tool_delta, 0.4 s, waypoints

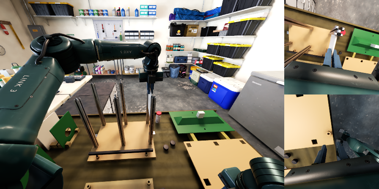R 279 462 82, 0 100 1, 14 1 -99, 34. L 43 245 449, 3 99 15, 100 -4 5, 5. Base. Head 19 31. Camera 571, 0 51 86, 100 0 0

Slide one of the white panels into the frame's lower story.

R500500500 L488497582493483499516
